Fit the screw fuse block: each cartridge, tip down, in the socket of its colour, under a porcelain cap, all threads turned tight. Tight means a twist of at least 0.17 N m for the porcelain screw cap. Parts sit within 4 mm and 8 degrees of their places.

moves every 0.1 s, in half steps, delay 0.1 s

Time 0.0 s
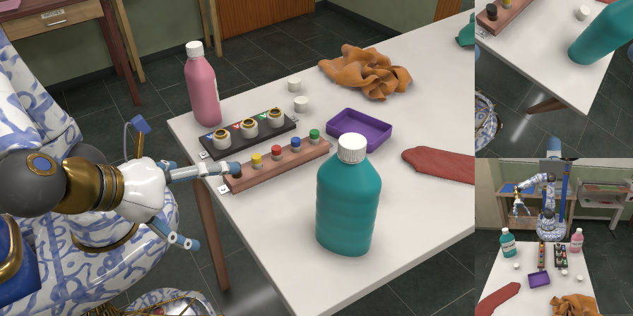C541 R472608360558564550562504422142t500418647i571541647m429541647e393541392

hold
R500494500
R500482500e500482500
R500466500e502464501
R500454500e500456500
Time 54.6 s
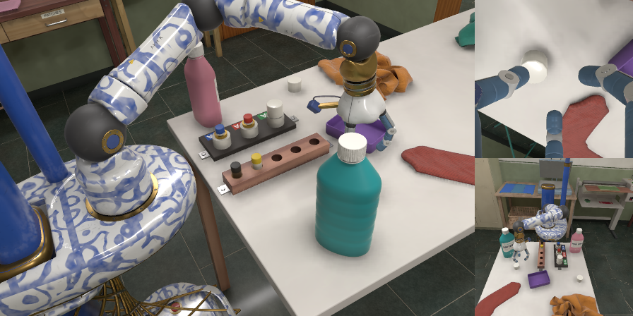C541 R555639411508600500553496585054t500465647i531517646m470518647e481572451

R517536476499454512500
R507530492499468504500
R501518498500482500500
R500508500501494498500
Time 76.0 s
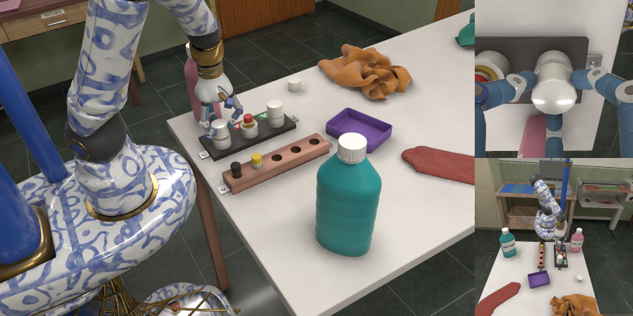C541 R473645455500600500403500524038t500473646i524513646m476514646e456529397

R499500502500604500500
R500500500500606500500
R502500501500606500500i486496495m511492495
R502500501500604500500
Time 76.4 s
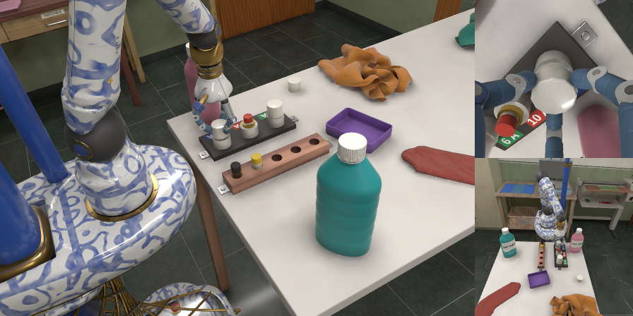C541 R473646455500600499447500585038t500473646i524512646m477514646e448525404

R500500500500604500500
R499500502500606500500
R502500501500606500500
R502500501500604500500
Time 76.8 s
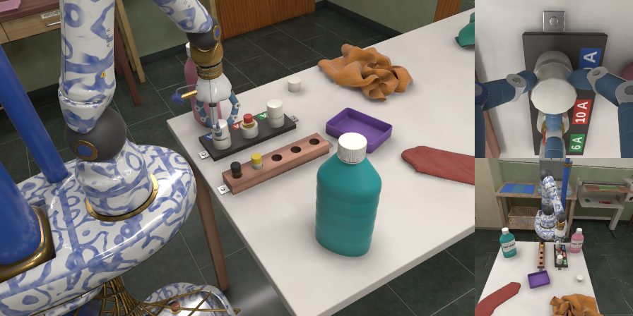C541 R473646456500600500522500598038t500473646i524513646m476513646e443524408

R502500501500602500500
R502500501500594500500
R500500500500580500500
R500500500500562500500
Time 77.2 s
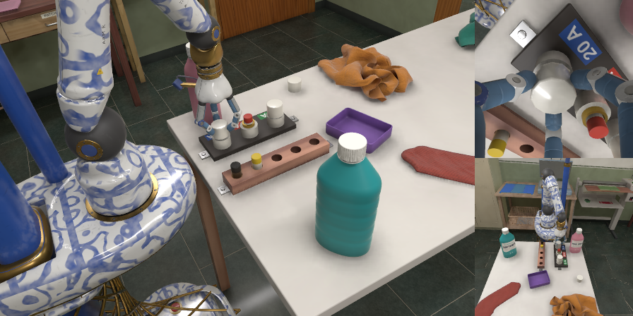C541 R473646456500600500581500559038t500472646i524513646m476513646e441523410

R500500500499546502500
R502500501499524502500
hold
R500500500
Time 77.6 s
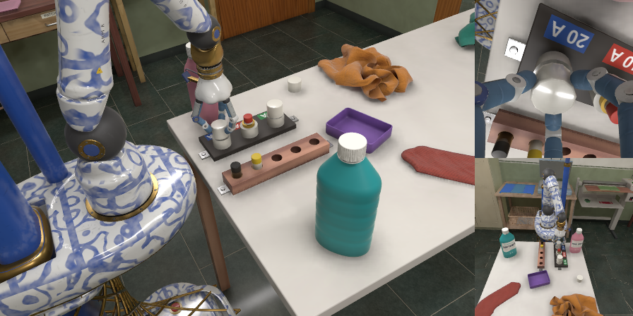C541 R473646456500600500594500534038t500472646i523513646m476513646e441523411

hold
Rt500507498i491497497m509494497
R500498500t500502499i497499499m503498499
R500496500t500499500i501500500m499500500
Rt500499500i501501500m499501500
Rt500498500i501501500m499501500
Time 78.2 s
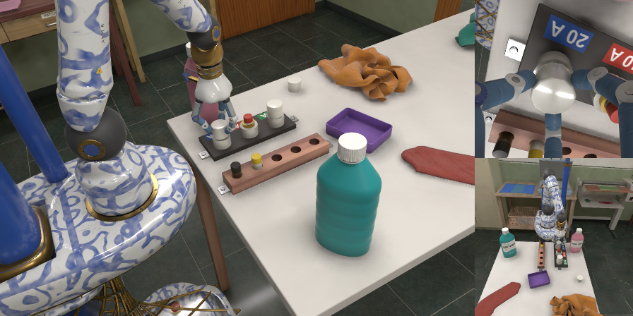C541 R473645456500600500594500535041t500471646i525513646m474514646e440523411

Rt500498500i502501500m498501500
R500498500500498500500t500497500i503502500m497502500
R500498500500486500500i503502500
R500500500500466500500t500498500i503502500
R501500498500438500500t500498500i502502500m499501500e511502491
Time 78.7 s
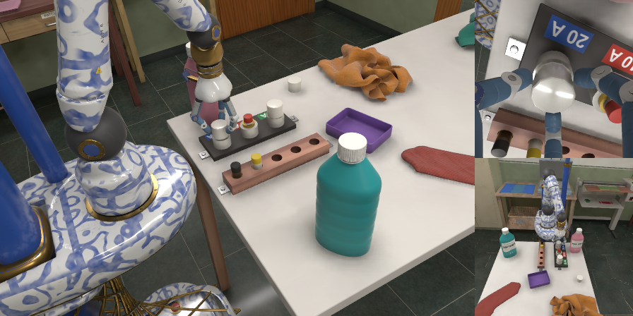C541 R473645456500600500591500542049t500468646i528515646m471516646e440523410

R501500498500412500500m499501500
R500500500500400500500
R500500500500400500500
R500500500501400498500
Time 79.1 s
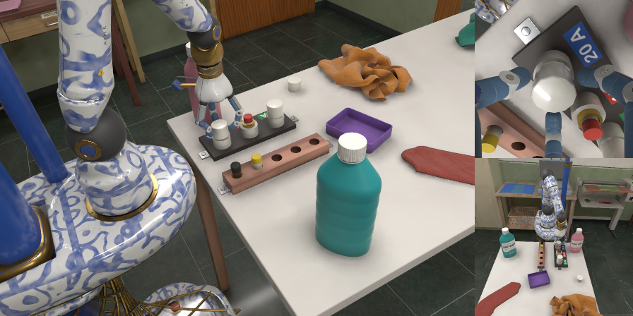C541 R473645456500600499548501588052t500466646i529517646m470517646e443524408

R500500500500400500500
R500500500500398500500e520506483
R500500500500398500500
R501498498500398500500
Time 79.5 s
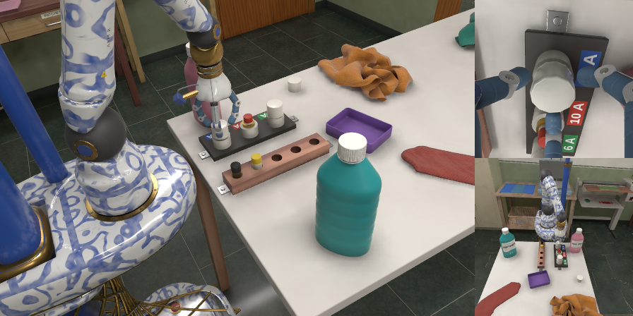C541 R473645456500600500476500597052t500466646i529517646m470517646e446525405

R500498500500398500500
R500500500500400500500
R500500500500400500500e540514470
R500500500500398500500
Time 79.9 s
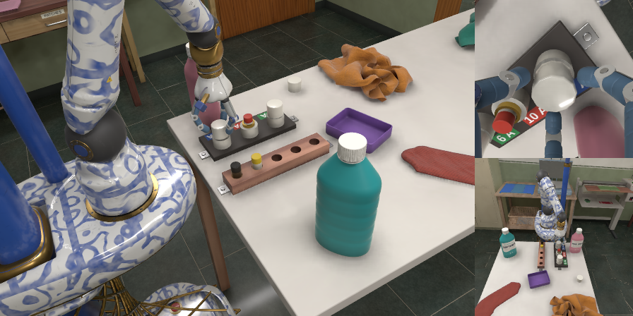C541 R473645456500600499416501555052t500466646i529517646m470517646e453527400

R501500498500398500500
R500500500500398500500
R500500500500400500500
R500500500500400500500
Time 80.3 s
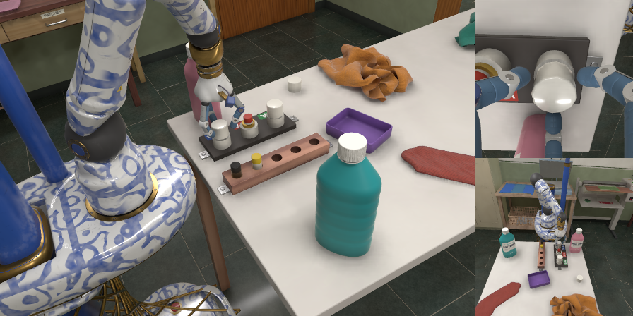C541 R473645456500600499402500483052t500466646i529517646m470517646e463532393

R500498500500402500500
R500498500500418500500
R500500500500440500500
R500500500500462500500
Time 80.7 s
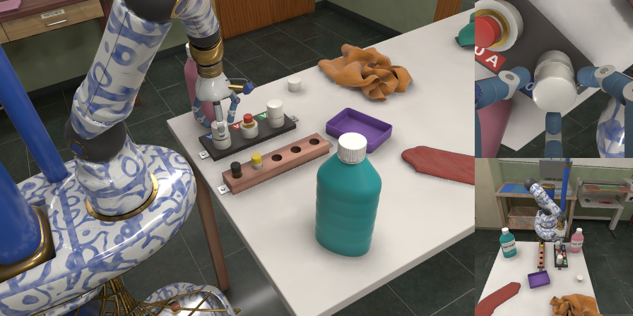C541 R473645456501600499432500426052t500466646i529517646m470517646e471539387

R500500500500482500500
R500500500500494500500
hold
hold
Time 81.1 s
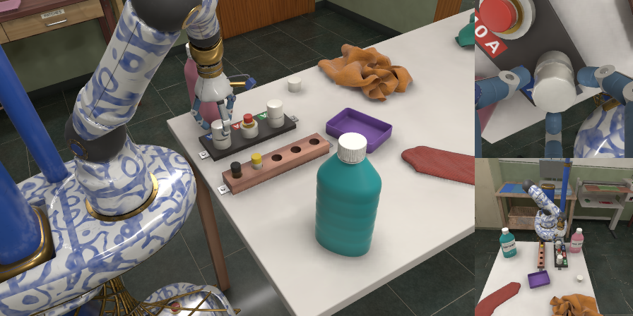C541 R473645456501600499443500418052t500466646i529517646m470517646e472540387

R501502498t500504500i497498500m504498500
R501504498
Rt500504500i497498500m504498500
Rt500504500i497498500m504498500
Rt500504500i497498500m504498500
